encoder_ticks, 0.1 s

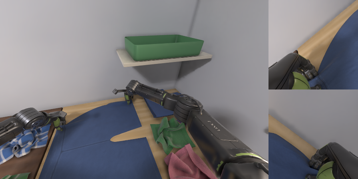R joints 75 19 -80 57 50 -58 45, 689 -126 796, 1 0 -100, 100 0 1, 20, tips 15 28 124, 21 62 125, 4 63 125, -12 63 122, -28 68 110. L joints 72 55 -82 93 53 -56 48, 576 285 796, 0 0 -100, -100 1 0, 21, tips 15 -27 124, 21 -63 125, 4 -63 125, -12 -63 122, -28 -70 110. Torso joints 332. Base. Head -15 35. Camera 108 -22 1318, 79 -21 -57, -26 -97 0
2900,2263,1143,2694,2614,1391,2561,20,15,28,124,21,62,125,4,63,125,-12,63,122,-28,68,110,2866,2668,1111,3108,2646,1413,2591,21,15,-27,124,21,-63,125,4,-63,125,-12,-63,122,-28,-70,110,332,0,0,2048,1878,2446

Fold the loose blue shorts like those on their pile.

2896,2270,1142,2706,2608,1389,2569,12,15,31,124,21,56,126,4,58,125,-12,58,122,-27,62,110,2863,2672,1110,3114,2643,1412,2594,14,15,-30,124,21,-58,125,4,-58,125,-12,-58,122,-28,-65,110,332,0,0,2048,1879,2446
